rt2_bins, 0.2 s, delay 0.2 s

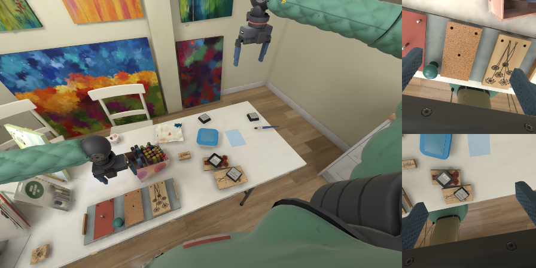R 672 -443 549, 0 0 -100, 0 -100 0, 110. L 532 193 209, 0 0 -100, 0 -100 0, 110. Base. Camera 135 -29 833, 61 -23 -76, -35 -94 0

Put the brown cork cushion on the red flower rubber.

0 128 128 128 128 128 128 0 114 133 97 128 128 128 0 128 128 128
